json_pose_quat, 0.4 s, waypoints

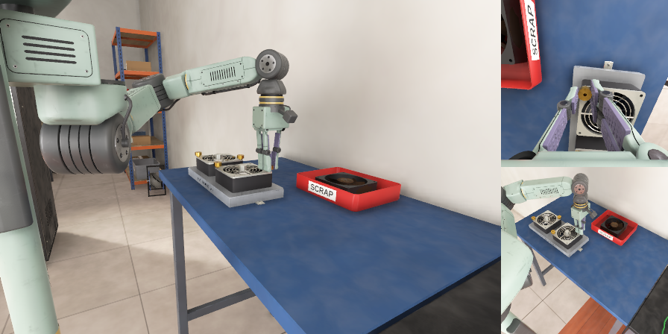R 629 -64 91, 0 0 -100, -99 16 0, 20. Base. Camera 95 -542 255, 68 70 -24, 72 -69 1
{"arm": {"position": [0.629, -0.064, 0.091], "rotation": [0.002, 0.649, -0.761, 0.000], "gripper": 0.020}, "base": [0.000, 0.000, 0.000]}

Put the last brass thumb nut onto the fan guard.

{"arm": {"position": [0.628, -0.065, 0.090], "rotation": [0.004, 0.215, -0.977, 0.001], "gripper": 0.011}}
